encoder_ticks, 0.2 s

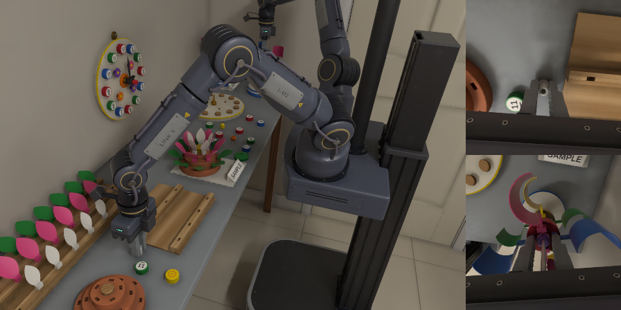R joints 39 26 -2 71 -15 70 -51, 407 -576 200, 0 -1 -100, 23 -97 0, 24. L joints 28 43 -19 83 -3 43 -41, 431 521 20, 0 0 -100, -4 -100 0, 14. Torso joints 526. Base. Camera 52 1056 680, 24 -81 -53, -95 -31 4
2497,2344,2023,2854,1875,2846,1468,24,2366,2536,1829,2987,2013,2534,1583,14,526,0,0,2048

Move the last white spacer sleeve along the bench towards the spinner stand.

2497,2344,2023,2854,1875,2846,1469,24,2368,2537,1830,2986,2013,2533,1583,0,526,0,0,2048
